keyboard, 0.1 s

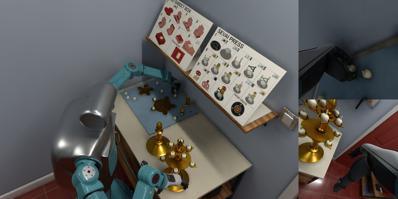R 92 1075 508, 0 100 0, 97 0 25, 96, tips 15 -12 123, 21 106 124, 4 106 125. L 191 1319 1416, 0 100 0, -64 0 -77, 38, tips 15 -20 125, 24 -73 126, 7 -73 126. Base. Camera 1347, 0 71 71, 100 1 0

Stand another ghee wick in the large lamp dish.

L> x9 thumb 0 -7 0 index 0 6 0 middle 0 6 0
